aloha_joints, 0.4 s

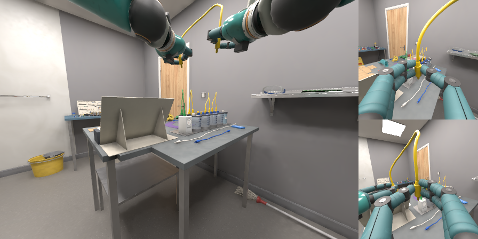R joints 123 52 -107 111 -10 -61 -140, 617 -2 426, 90 39 22, 40 -92 -3, 7, tips 0 -14 144, 12 8 146, -12 11 145. L joints 124 59 -109 106 12 -62 -152, 675 137 405, 100 -4 2, -4 -100 4, 7, tips 0 12 145, 12 -11 146, -12 -12 147. Torso joints 477. Base. Camera 197 22 241, 96 24 -14, 24 -97 0
[2.158, 1.027, -1.895, 1.845, 0.201, -1.079, -2.661, 0.05, 0.000, 0.012, 0.145, 0.012, -0.011, 0.146, -0.012, -0.012, 0.147, 2.140, 0.913, -1.861, 1.931, -0.178, -1.066, -2.445, 0.06, 0.000, -0.014, 0.144, 0.012, 0.008, 0.146, -0.012, 0.011, 0.145, 0.477, 0.000, 0.000, 0.000]

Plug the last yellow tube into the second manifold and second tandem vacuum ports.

[2.157, 1.025, -1.895, 1.841, 0.201, -1.077, -2.660, 0.00, 0.000, -0.015, 0.129, 0.012, 0.010, 0.136, -0.012, 0.011, 0.135, 2.138, 0.913, -1.861, 1.927, -0.179, -1.063, -2.443, 0.00, 0.000, 0.004, 0.136, 0.012, -0.008, 0.139, -0.012, 0.000, 0.140, 0.477, 0.019, -0.019, 0.016]
